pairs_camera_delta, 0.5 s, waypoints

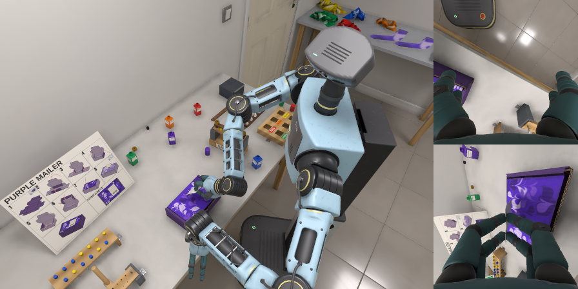R -67 174 1119, -58 14 80, 55 79 26, 0, tips 18 -5 130, 19 7 130, -19 6 129, -19 -6 130. L -55 380 966, -2 66 75, -15 74 -65, 112, tips 19 83 121, 19 -83 121, -19 -83 121, -19 82 121. Base. Camera 1117, 2 -66 -75

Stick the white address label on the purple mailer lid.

R: position x=-8 y=+25 z=+35 rotation rx=-3.2 ry=+2.6 rz=-2.7 thumb thumb_x=+0 thumb_y=+8 thumb_z=-4 index index_x=+1 index_y=-8 index_z=-3 middle middle_x=+1 middle_y=-7 middle_z=-3 ring ring_x=+1 ring_y=+9 ring_z=-4 | L: position x=+0 y=+0 z=+0 thumb thumb_x=+0 thumb_y=+0 thumb_z=-1 index index_x=+0 index_y=+0 index_z=+0 middle middle_x=+0 middle_y=+0 middle_z=+0 ring ring_x=+0 ring_y=+0 ring_z=+0 | base forward=+0 left=+0 turn_left=+0.0
